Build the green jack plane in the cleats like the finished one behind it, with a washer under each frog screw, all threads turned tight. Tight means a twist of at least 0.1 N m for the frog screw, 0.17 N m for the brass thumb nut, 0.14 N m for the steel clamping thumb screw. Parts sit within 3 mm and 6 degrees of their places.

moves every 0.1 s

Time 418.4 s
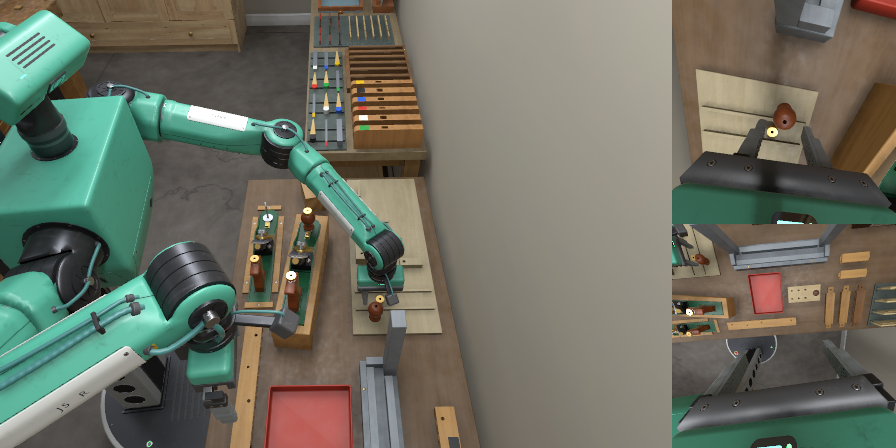C549 R467651315500600500512500401110e389608264 L530755405500600500400500498052e469678473

L498507501
L498515501501500500500e497506492
L498518501e497507490
L499517501
L498516501
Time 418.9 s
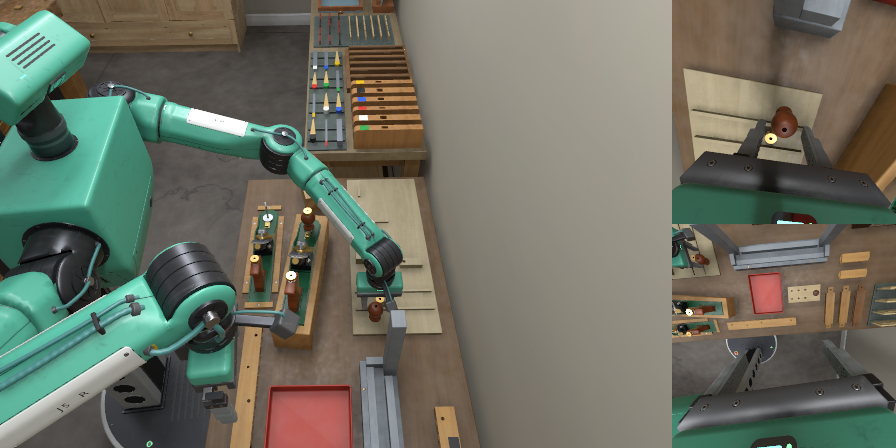C549 R467651314500600500512500401110e389608264 L530762405499600501400499498052e468682470

L498514501
L499510501
L499506501
hold
hold
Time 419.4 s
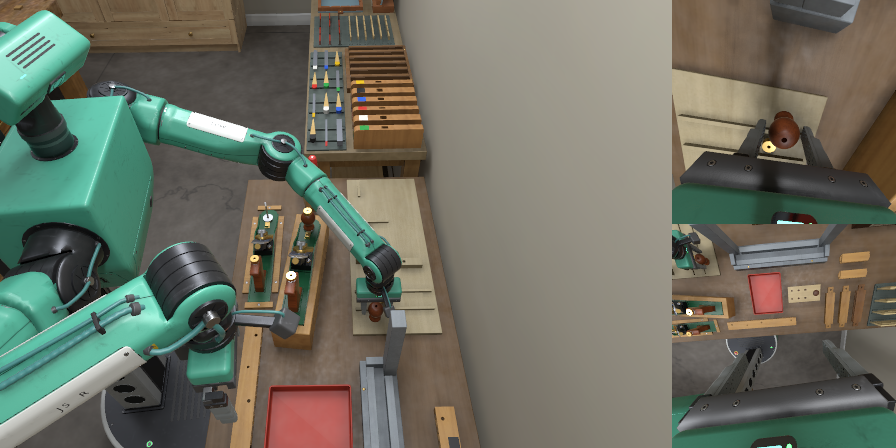C549 R467651314500600500512500401110e389608264 L530768405499600501400500498052e467685468

hold
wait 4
L499498501500501499480
hold
L498499501500500500500
L498499501
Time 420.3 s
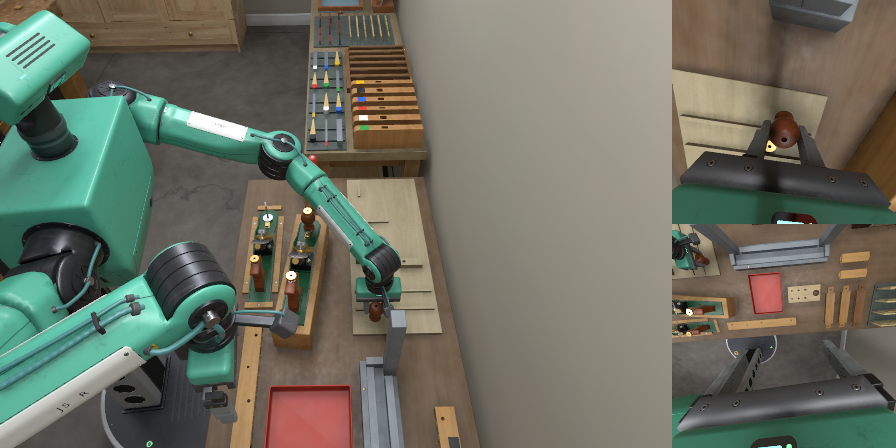C549 R467651315500600500512500401110e389608264 L530768406500600501400500499038e467685469

L498492501
L497480503500500500493
L490469511500500500504
L479463523e504477546
L471461532e502474555
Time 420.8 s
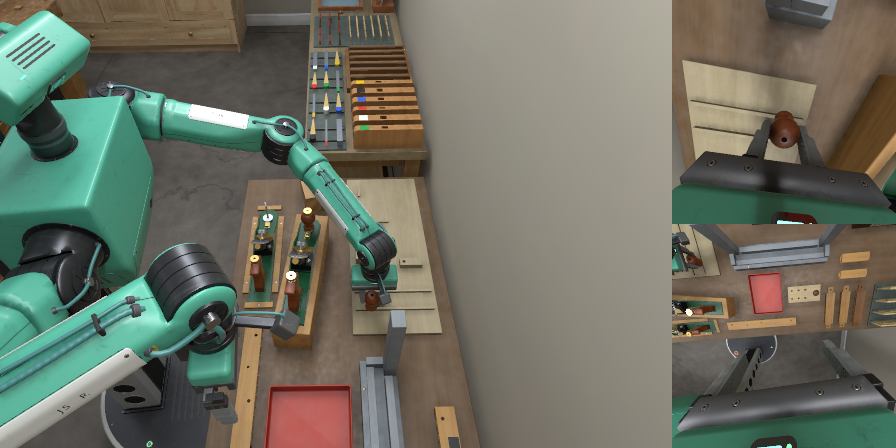C549 R467651314500600501512501401110e389608264 L526756410501600501400501499038e469678481

L467461535e497475556
L465460536e494475553
L466461536
L466461536
L466461536
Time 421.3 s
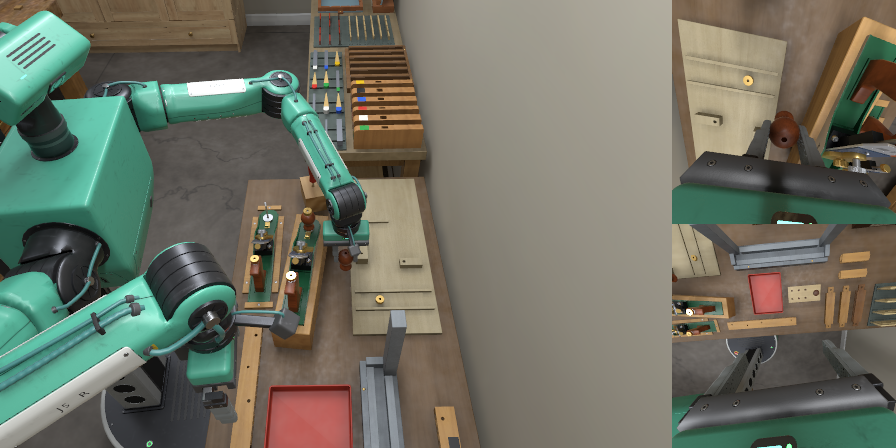C549 R467651314500600501512501401110e389608264 L508735429501600500400501499038e465664510

L465462537
Re502499500 L465465538e480479543
L464473539e478482541
L461481541
L458489543
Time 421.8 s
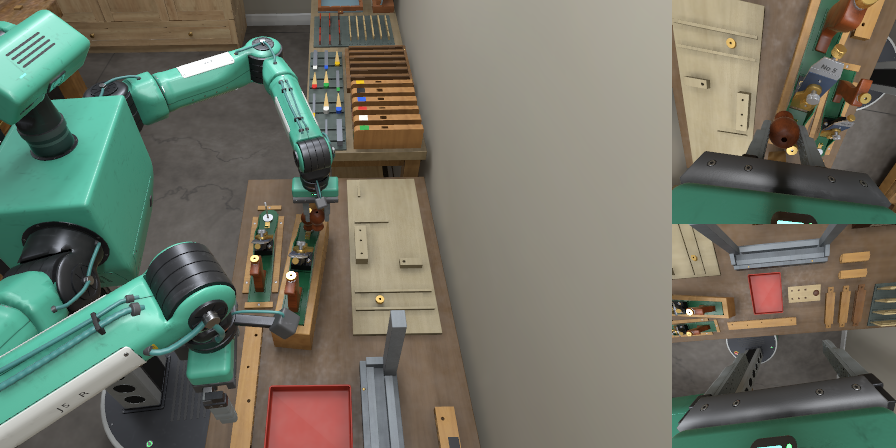C549 R467651314500600501512501401110e389608263 L489719449500600500400500499038e453655534

L458496545
L457499546
L457500546e456498540
L459505544
L462513540
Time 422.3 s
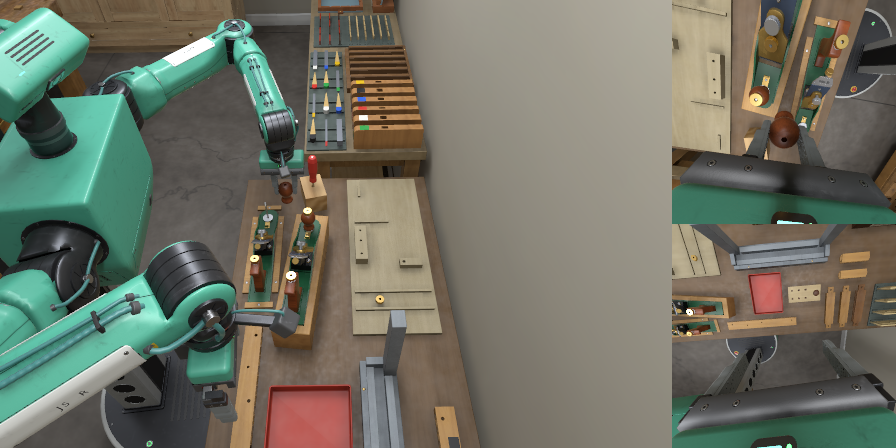C549 R467651315500600500512500401110e389608263 L467719473500600500400500498038e430654557

L464525537
L469535533
L474540528
L478538523
L484530516
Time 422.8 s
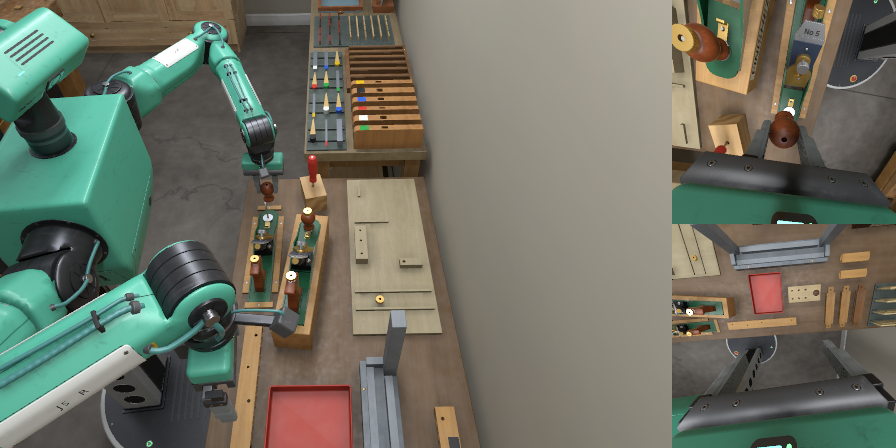C549 R467651315500600500512500401110e390608263 L452737489500600500400500498038e409662568

L491521508
L497513502
L499505500
hold
hold
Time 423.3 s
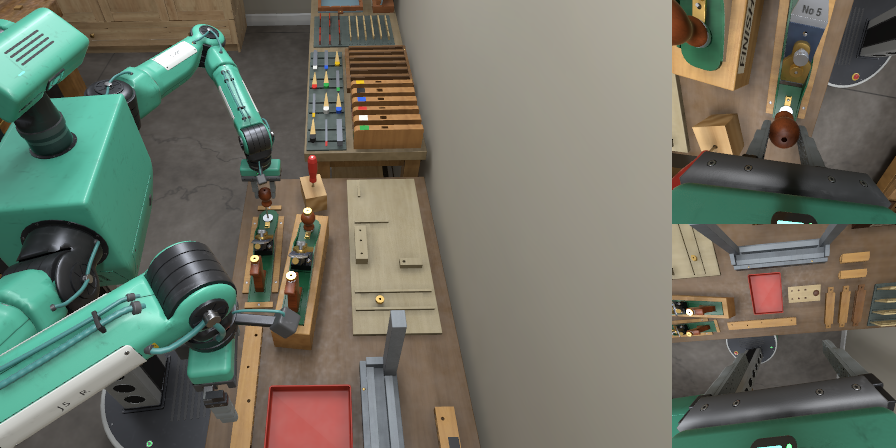C549 R467651315500600500512500401110e390608263 L450744491500600501400500499038e406665569

hold
hold
hold
L500500499
hold
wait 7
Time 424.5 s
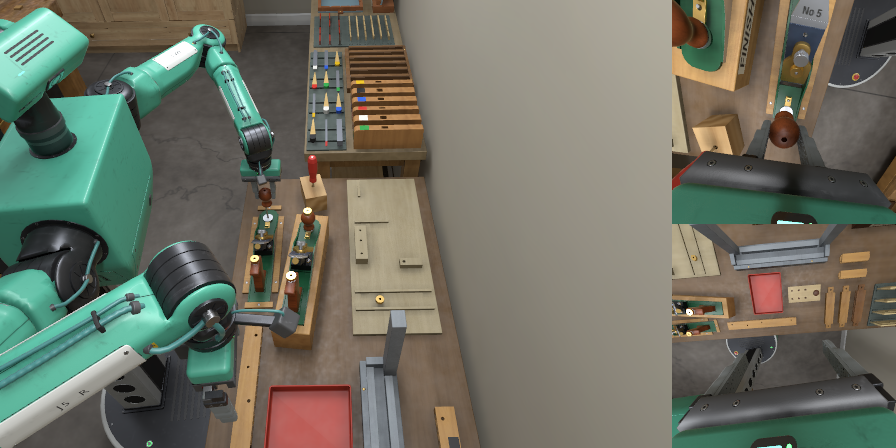C549 R467651315500600500512500401110e390608263 L450744491500600501400500499038e407665569

L496501506e492505503
L493502512e484504506
L493503513501500499500e485500506
L495503510
L496505505
